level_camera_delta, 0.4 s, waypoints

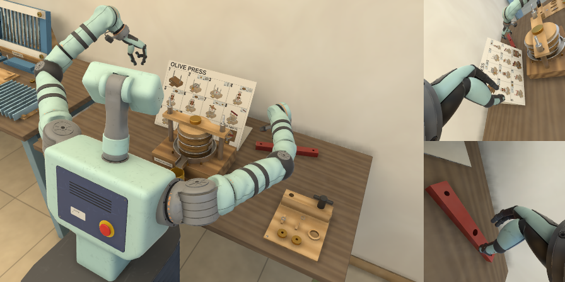R 354 856 1123, 39 92 -8, 17 2 98, 54, tips 13 6 105, 20 72 105, 5 73 105. L -260 601 1237, -1 100 -1, -98 -1 -22, 6, tips 13 -26 104, 13 -53 105, 6 -36 62. Base. Camera 1720, 3 62 78, 100 -5 0

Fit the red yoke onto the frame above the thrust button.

R516526505501497495501t500500500i500500500m500500500 L500500500500500500501t500500500i500500500m500500500 B500500500
